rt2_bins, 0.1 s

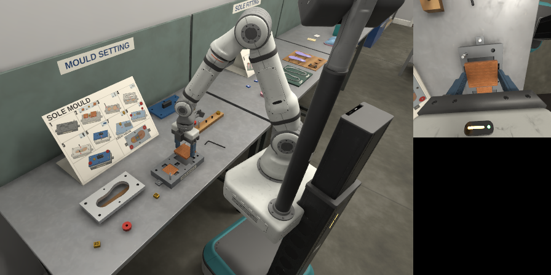R 376 222 80, 0 0 -100, -98 -21 0, 72. Base. Camera -323 750 885, 56 -52 -64, -64 -77 6

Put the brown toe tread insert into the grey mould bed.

0 128 128 123 128 128 128 112 128 128 128
